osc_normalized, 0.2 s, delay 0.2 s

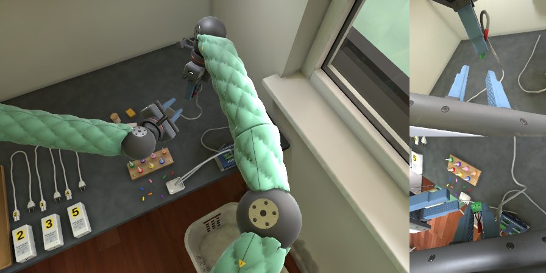R 958 -78 1036, -39 22 -90, 89 -16 -42, 15. L 903 -46 1031, 90 -11 -41, -38 -65 -66, 30. Camera 469 -287 1722, 45 15 -88, 29 -96 -2

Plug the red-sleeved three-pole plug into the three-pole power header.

[0.036, -0.203, -0.151, -0.245, 0.000, -0.142, 1.00, -0.012, 0.250, 0.027, 0.000, 0.000, -0.001, 0.46]
